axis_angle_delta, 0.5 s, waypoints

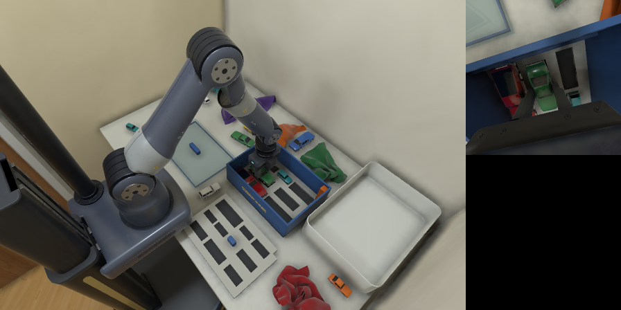R 465 -95 842, 0 0 -100, 100 1 0, 38. Base. Camera 25 -468 1690, 38 47 -80, 78 -63 -1

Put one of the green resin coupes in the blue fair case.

position: -0.1 0.0 -0.2; rotation: 1.00 0.02 -0.03 1.1; gripper: 3.3
base: 0.0 0.0 0.0
